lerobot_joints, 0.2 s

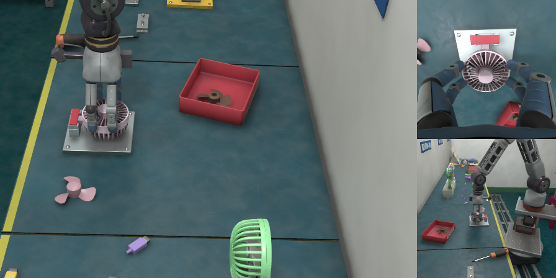R joints 50 28 118 -1 34 -73, 600 -366 59, -1 0 -100, 92 39 -1, 74, tips 19 -46 146, 18 44 146, -18 44 146, -18 -47 146. Torso joints 363. Base. Camera -259 -864 839, 72 24 -65, 36 -93 6
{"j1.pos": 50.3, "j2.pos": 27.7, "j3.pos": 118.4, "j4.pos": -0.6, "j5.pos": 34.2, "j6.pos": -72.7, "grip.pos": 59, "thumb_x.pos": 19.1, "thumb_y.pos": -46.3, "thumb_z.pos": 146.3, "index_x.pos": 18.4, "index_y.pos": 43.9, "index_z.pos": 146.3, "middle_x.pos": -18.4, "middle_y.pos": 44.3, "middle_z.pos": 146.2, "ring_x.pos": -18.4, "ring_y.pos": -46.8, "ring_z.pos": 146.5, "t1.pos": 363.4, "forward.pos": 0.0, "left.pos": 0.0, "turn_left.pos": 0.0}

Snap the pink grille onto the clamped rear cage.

{"j1.pos": 50.3, "j2.pos": 27.8, "j3.pos": 118.4, "j4.pos": -0.6, "j5.pos": 34.1, "j6.pos": -72.7, "grip.pos": 60, "thumb_x.pos": 19.1, "thumb_y.pos": -47.2, "thumb_z.pos": 146.3, "index_x.pos": 18.4, "index_y.pos": 45.2, "index_z.pos": 146.5, "middle_x.pos": -18.4, "middle_y.pos": 45.7, "middle_z.pos": 146.4, "ring_x.pos": -18.4, "ring_y.pos": -47.9, "ring_z.pos": 146.5, "t1.pos": 363.7, "forward.pos": 0.1, "left.pos": 0.1, "turn_left.pos": 0.0}
